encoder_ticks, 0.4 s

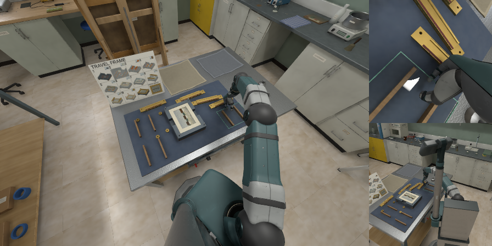R joints -34 70 46 64 -36, 587 348 39, -20 -57 -80, 27 75 -60, 16, tips 15 25 124, 16 69 125, 7 43 74. Torso joints 690. Base. Head 44 61. Camera -12 219 764, 35 34 -87, 69 -72 0
1660,2844,2570,2779,1637,16,15,25,124,16,69,125,7,43,74,690,0,0,2048,2548,2742

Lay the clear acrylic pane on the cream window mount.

1660,2843,2570,2779,1636,8,15,33,124,15,67,126,6,44,73,690,0,0,2048,2547,2742
